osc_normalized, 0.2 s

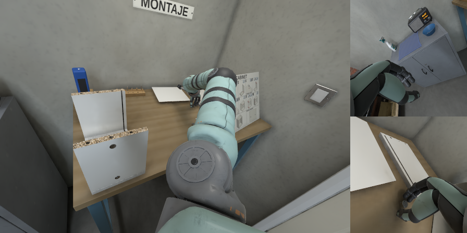R 200 -855 15, -2 -4 -100, -41 -91 4, 26, tips 13 20 104, 20 58 106, 5 58 105. L 401 327 304, 0 0 -100, -97 26 0, 18, tips 13 -24 104, 20 -54 105, 5 -54 105. Base. Head -70 33. Camera 120 -85 452, 19 -79 -59, -92 -35 17

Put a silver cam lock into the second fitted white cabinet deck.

[-0.004, 0.005, 0.006, 0.000, 0.000, 0.000, 0.37, 0.000, 0.000, 0.000, 0.000, 0.000, 0.000, 0.000, 0.000, 0.000, 0.000, 0.000, 0.000, 0.000, 0.000, 0.000, 0.57, 0.000, 0.000, 0.000, 0.000, 0.000, 0.000, 0.000, 0.000, 0.000, 0.000, 0.000, 0.000, 0.000, 0.000]
